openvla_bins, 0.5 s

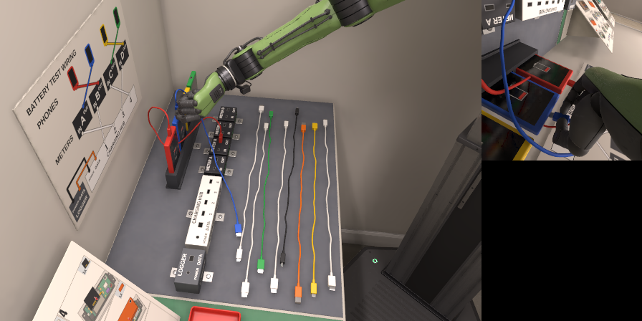R -169 -132 1023, -94 12 32, -11 79 -61, 2, tips 16 34 107, 18 57 109, 7 45 62, -10 44 55. Base. Camera 824, 0 -69 -73

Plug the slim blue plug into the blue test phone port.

132 123 122 128 126 119 0 129 135 123 129 123 123 128 128 129 128 128 128 128 128 128
